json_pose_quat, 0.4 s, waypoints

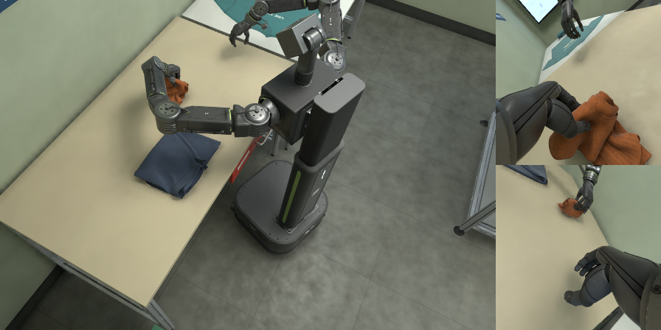R 535 -152 916, 0 1 -100, 44 90 0, 38, tips 13 14 104, 18 65 105, 3 64 105, -10 65 102, -24 67 92. L 563 208 884, -4 -7 -100, -35 93 -5, 9, tips 13 -20 105, 18 -42 106, 2 -41 107, -11 -40 103, -23 -73 92. Base. Camera -481 847 2158, 35 -39 -86, -69 -72 5
{"right": {"position": [0.535, -0.152, 0.916], "rotation": [0.003, -0.226, -0.974, -0.002], "gripper": 0.038, "thumb": [0.013, 0.014, 0.104], "index": [0.018, 0.065, 0.105], "middle": [0.003, 0.064, 0.105], "ring": [-0.010, 0.065, 0.102], "little": [-0.024, 0.067, 0.092]}, "left": {"position": [0.563, 0.208, 0.884], "rotation": [0.027, 0.177, -0.983, 0.032], "gripper": 0.009, "thumb": [0.013, -0.020, 0.105], "index": [0.018, -0.042, 0.106], "middle": [0.002, -0.041, 0.107], "ring": [-0.011, -0.040, 0.103], "little": [-0.023, -0.073, 0.092]}, "base": [0.000, 0.000, 0.000]}

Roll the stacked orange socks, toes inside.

{"right": {"thumb": [0.012, 0.014, 0.104], "little": [-0.023, 0.067, 0.092]}, "left": {"position": [0.555, 0.227, 0.892], "rotation": [0.004, 0.192, -0.971, 0.142], "gripper": 0.000, "thumb": [0.017, -0.058, 0.088], "index": [0.015, -0.021, 0.094], "middle": [0.005, -0.029, 0.100], "ring": [-0.011, -0.039, 0.103], "little": [-0.023, -0.073, 0.093]}}
